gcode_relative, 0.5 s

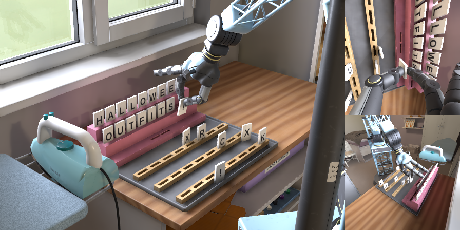R 831 188 148, 31 31 -90, 74 51 43, 1, tips 0 -7 175, 30 127 155, 0 17 180, -30 127 155. Camera -621 545 823, 88 -19 -44, -20 -98 2

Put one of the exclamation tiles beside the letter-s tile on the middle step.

G91 G1 X84.2 Y-17.6 Z-9.9 A1.5 B-1.6 C1.6 S0.0
